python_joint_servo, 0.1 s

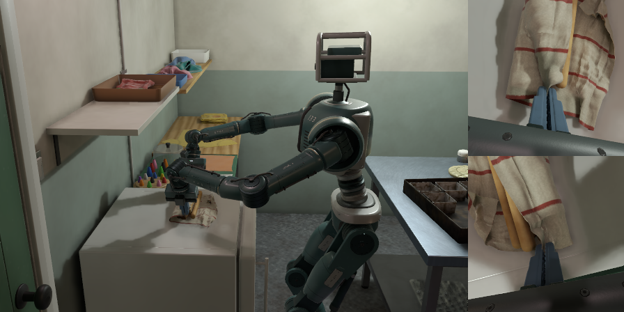R joints 75 18 -79 52 -87 75 119, 603 -90 35, 0 35 -94, 100 1 0, 2. L joints 65 32 -63 67 87 -82 -62, 570 167 43, -1 -40 -91, -100 1 1, 2. Torso joints 407. Base. Camera 203 1672 773, 12 -94 -32, -99 -12 0
right.servo_j([1.311, 0.318, -1.387, 0.902, -1.519, 1.316, 2.083])
right.gripper.move(0.002)
left.servo_j([1.134, 0.563, -1.096, 1.166, 1.514, -1.434, -1.087])
left.gripper.move(0.002)
torso.move(0.407)
base.move(0.000, 0.000, 0.000)

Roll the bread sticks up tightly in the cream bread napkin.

right.gripper.move(0.004)
left.gripper.move(0.005)
